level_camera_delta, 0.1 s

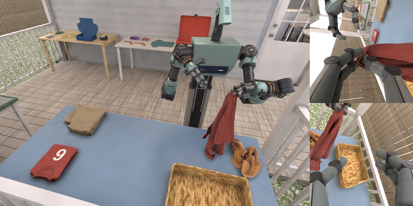R 262 439 755, 47 46 -76, -37 -67 -64, 53, tips 0 -36 145, 12 34 147, -12 35 146. L 415 460 722, -98 20 7, 21 97 8, 0, tips 0 5 145, 12 -4 147, -12 -1 146. Base. Camera 1761, 1 59 81, 100 -1 0

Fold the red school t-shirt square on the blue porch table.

R503509500499494503505t500495500i500505500m500505500 L500497499507498499500t500468477i500526484m500526483 B500500500
